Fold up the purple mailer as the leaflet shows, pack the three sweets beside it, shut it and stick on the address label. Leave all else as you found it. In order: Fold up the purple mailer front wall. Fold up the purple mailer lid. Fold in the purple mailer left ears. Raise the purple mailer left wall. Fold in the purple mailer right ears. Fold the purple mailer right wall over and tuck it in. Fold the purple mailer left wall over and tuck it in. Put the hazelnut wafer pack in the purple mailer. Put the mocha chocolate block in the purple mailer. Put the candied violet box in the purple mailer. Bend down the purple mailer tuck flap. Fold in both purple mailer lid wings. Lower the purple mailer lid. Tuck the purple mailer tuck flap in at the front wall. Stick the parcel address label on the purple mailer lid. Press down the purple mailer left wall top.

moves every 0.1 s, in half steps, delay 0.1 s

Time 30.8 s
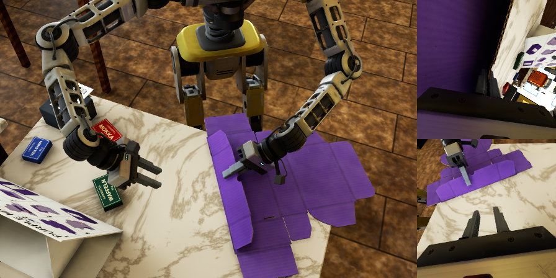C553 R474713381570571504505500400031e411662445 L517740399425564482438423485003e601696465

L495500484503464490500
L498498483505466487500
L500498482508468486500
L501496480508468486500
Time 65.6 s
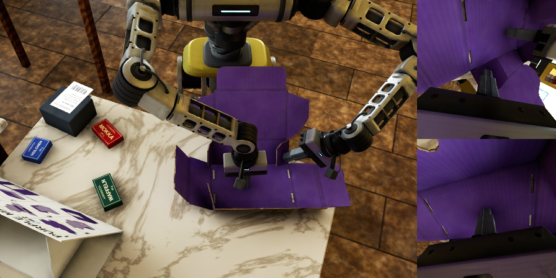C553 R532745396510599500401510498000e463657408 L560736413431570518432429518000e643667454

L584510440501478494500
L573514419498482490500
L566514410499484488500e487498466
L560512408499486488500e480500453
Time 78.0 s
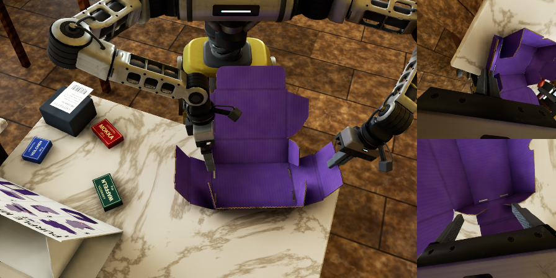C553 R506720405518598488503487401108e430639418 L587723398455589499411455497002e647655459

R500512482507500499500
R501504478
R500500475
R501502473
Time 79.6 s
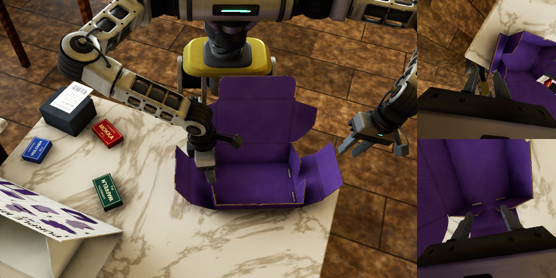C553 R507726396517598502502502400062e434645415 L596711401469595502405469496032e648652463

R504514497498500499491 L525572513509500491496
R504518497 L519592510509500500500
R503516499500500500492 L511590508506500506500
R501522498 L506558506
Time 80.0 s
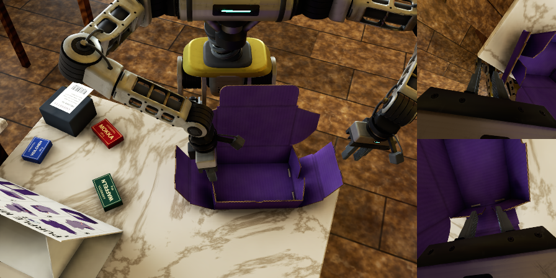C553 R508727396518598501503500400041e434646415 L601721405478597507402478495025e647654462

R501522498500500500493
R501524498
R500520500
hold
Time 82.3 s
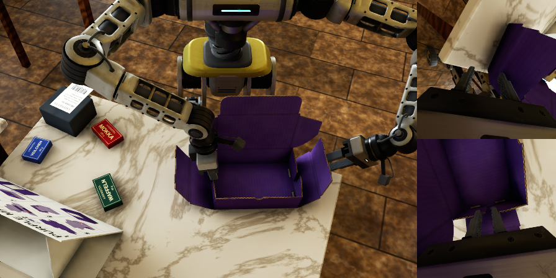C553 R509729395518598500503500400022e435647414 L585732405425565509434426484053e646662461

Re506500497 L450476496514502499496e491490470
L455472494516504488500e488488467
L459474496516506479500
L465484497515508472500
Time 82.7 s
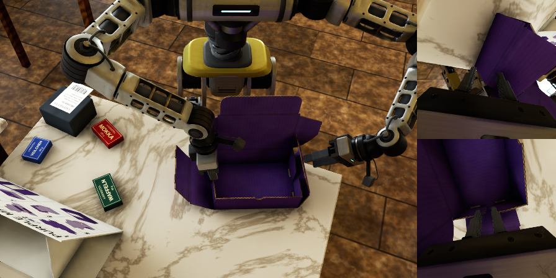C553 R509729395518598500503500400022e436646414 L573727405425564515434428477046e644662455

L470492497514512469500
R498520499 L472496497515514467500
R498520499499500502497 L474500498515512467497
L474506498515514467500
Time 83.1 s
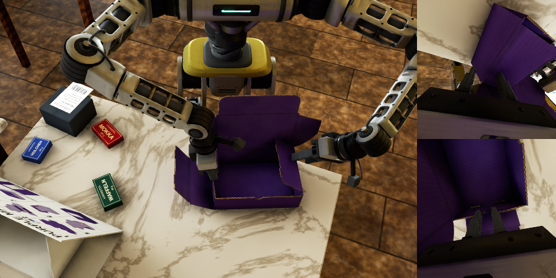C553 R509729396518598500503500400022e436646414 L567724405443577529418448476046e638658443

R496520498502500501497 L473512499515516467500
L476518499514516469500
R497518496 L483524498514516469497
L491528500512518468500
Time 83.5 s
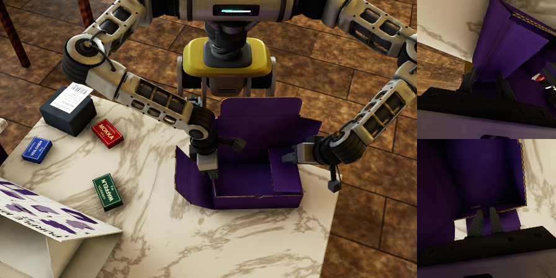C553 R509730396518598501503500400016e436646414 L562726404466584542406472481043e627656430

L496530500511518470489
L502536501511516474500
L504542500508512481490
L513546500504508488490
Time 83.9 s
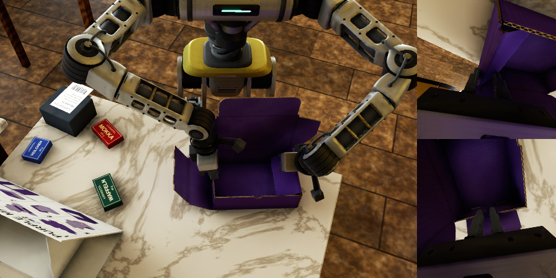C553 R509730395518598501503500400016e436647414 L561730404490585552401493492031e615657420

L512542502501502498490
L511532501
L509526500500500500493
L509524500
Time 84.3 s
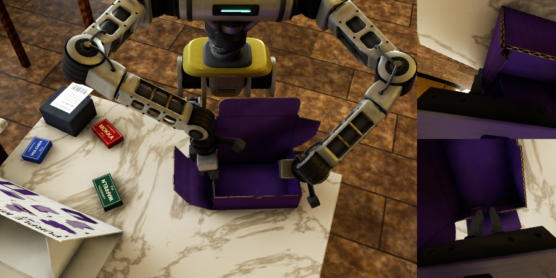C553 R509730395518598501503500400016e436647414 L563736404498584554400500496015e612659419

L506526501
L508530502e496508498
L508534502
L510534503
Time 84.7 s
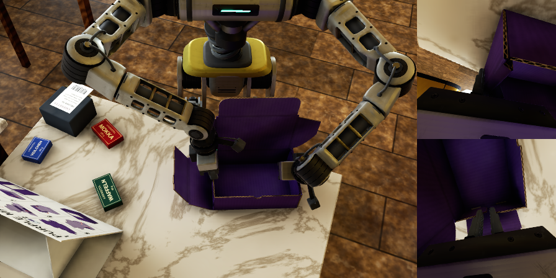C553 R509730395518598501503500400016e436647414 L564739404498584554400500496010e611660419

L511534501500500500503
L512536502501500498497
L512538502503500499496
L513534505
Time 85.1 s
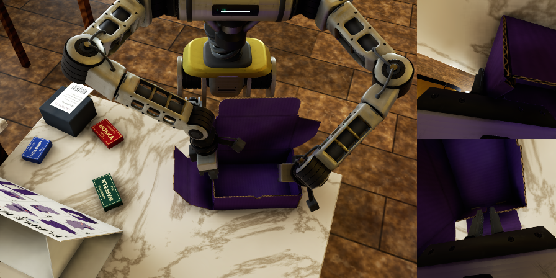C553 R509730395518598500503500400016e436647414 L564741404498585553400500496013e611661419

hold
hold
hold
hold
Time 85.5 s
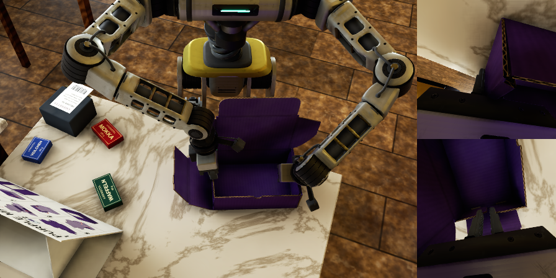C553 R509730395518598500503500400016e436647414 L564742404498587550400500497010e612661419

L510520507
L507512508
L503502506
L502496505512498499497
L502496505
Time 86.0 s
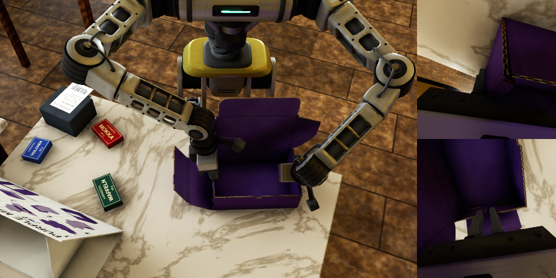C553 R509730395518598501503500400016e436647414 L564742404498586550400500497010e612661419

hold
hold
hold
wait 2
L503508504
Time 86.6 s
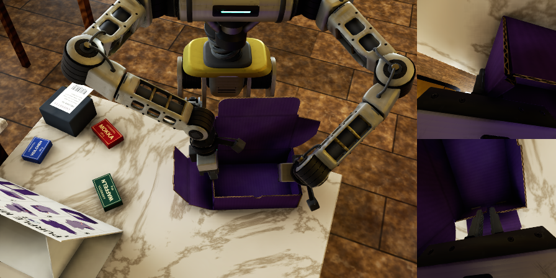C553 R509730395518598501503501400016e436647414 L564741404498585552400501496009e611661419

L504514502
L505518503
L507524504
L508532502
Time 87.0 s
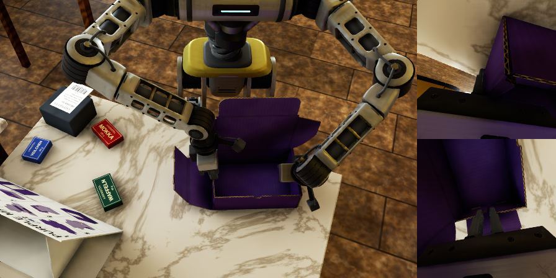C553 R509730395518598501503500400016e436647414 L564741404498585552400500496009e611661419

L510536503
L510536503
hold
hold
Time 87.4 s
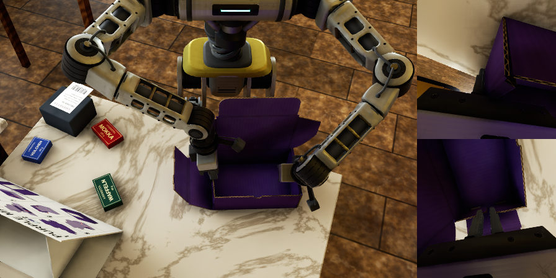C553 R509730395518598500503500400016e436647414 L564742404498586551400500496009e611661419

L509534505
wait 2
L506522506510500498506
L503510504
R496514498 L500500504
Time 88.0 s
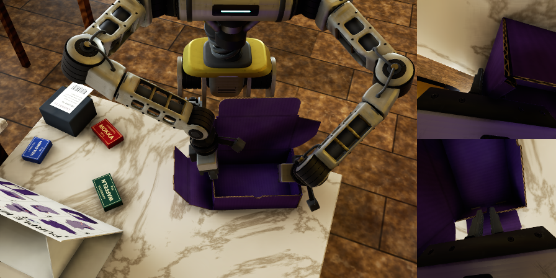C553 R509730395518598500503500400016e436647414 L564742404498586551400500496015e612661419

R497508496 L498494504
R499504497 L498494504
R499500497
hold
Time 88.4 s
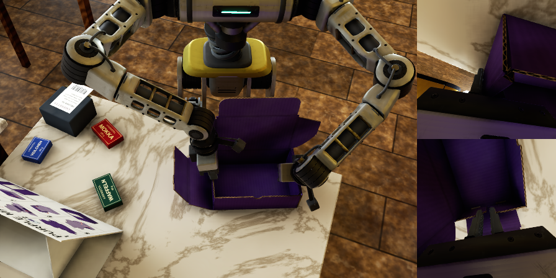C553 R509729395517598501503501400016e436647414 L564740404498584554400501496015e611661419

hold
hold
L500502500502500501495
hold
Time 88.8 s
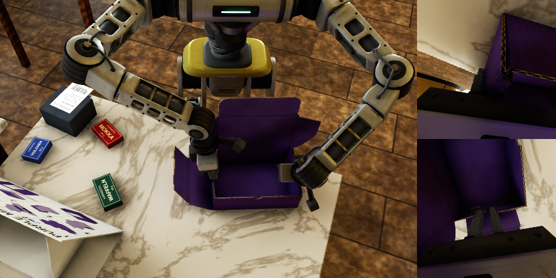C553 R509729395517598501503500400016e436646414 L564740404498584554400501496015e611661419

L503502499500500500500
hold
hold
L500502500
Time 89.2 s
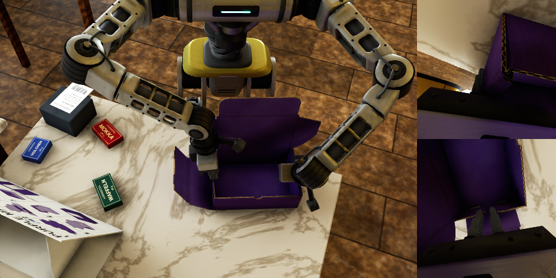C553 R509729395517598501503500400016e436646414 L564740404498584554400500496011e611661419

L500502500500500500497
hold
L500504500
L500510500
L502518501
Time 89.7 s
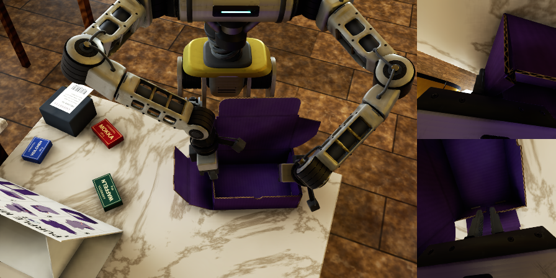C553 R509729395517598501503500400016e436646414 L564740404498584554400500496009e611661419

L503524499
L504530500
L506536501
L507538504
